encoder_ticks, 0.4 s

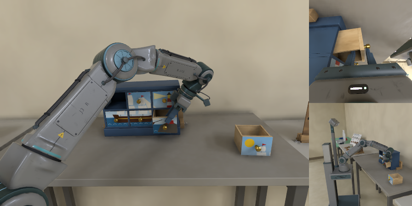R joints 14 48 -22 63 41 99 -144, 617 -141 108, -13 57 -81, -95 -29 -6, 32. Torso joints 430. Base. Camera -103 -377 416, 88 36 -30, 36 -93 -5
2202,2591,1799,2761,2513,3176,411,32,430,0,0,2048

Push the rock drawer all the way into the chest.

2207,2592,1800,2749,2513,3186,415,32,430,0,0,2048
